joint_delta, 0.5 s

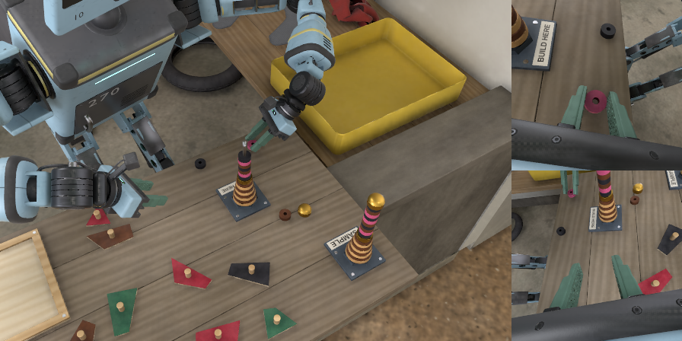R joints 143 56 -105 108 -45 57 -50, 487 -148 187, 0 70 -71, 100 0 0, 41. L joints 131 61 -116 110 136 -59 96, 421 196 39, -26 -65 -71, -93 37 1, 28. Torso joints 357. Base. Camera 1081 -413 1033, -46 43 -78, 67 74 1

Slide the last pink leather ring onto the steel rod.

L573426549419566419557490 B500500500
